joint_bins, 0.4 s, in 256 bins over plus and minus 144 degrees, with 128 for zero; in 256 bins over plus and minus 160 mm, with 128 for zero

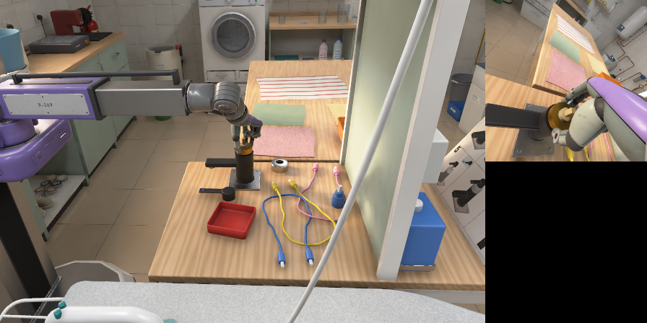R joints 8 93 227 36 -82 -75, 784 10 129, 0 0 -100, 42 91 0, 47, tips 14 16 122, 24 78 123, 4 78 123, -8 29 65, -17 31 57. Torso joints 672. Base. Camera 847 -998 670, -6 86 -51, 100 5 -3

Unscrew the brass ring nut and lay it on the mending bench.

125 128 79 114 146 164 148 127 123 128 128 132 128 128 132 128 128 128 129 128 128 129 128 128 128 128
